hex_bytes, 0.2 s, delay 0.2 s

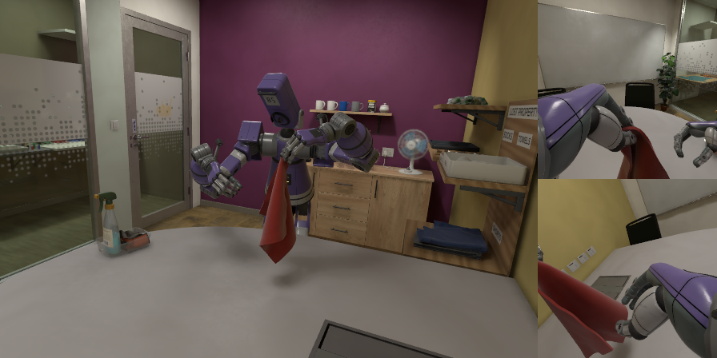R -101 294 1126, 84 52 -13, -19 6 -98, 27, tips 15 26 124, 21 68 125, 4 68 126, -13 68 121. L 61 160 1052, -65 75 13, 52 31 80, 0, tips 15 -39 124, 22 -52 126, 4 -51 127, -12 -47 122. Base. Camera 617, 1 22 97, 100 -4 0

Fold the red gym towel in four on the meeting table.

74B7CD85D88B943877A0E8007F08008008148008008148008008148008118027F17BE827859FFF800800800800800800800800800800800800800800800
